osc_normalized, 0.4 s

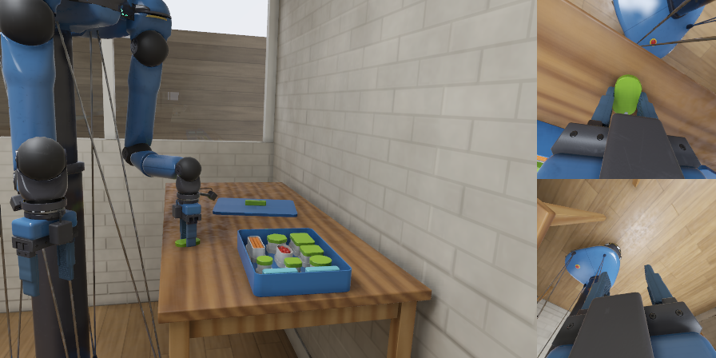R 325 -398 106, 0 0 -100, 0 -100 0, 62. L 283 127 14, -1 0 -100, -80 60 0, 42. Base. Camera 931 -890 434, -35 92 -18, 93 36 4

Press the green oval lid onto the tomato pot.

[0.000, 0.000, 0.000, 0.000, 0.000, 0.000, -0.33, 0.135, -0.009, 0.312, -0.001, -0.003, 0.133, 0.31, 0.000, 0.000, 0.000]
